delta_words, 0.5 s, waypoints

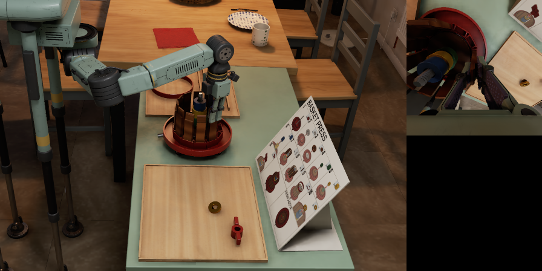R 103 1024 1519, 0 100 1, 57 1 -82, 11. Base. Camera 1187, 4 59 81, 100 -7 0

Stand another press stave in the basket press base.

R down 23 tipaway 0 close 11
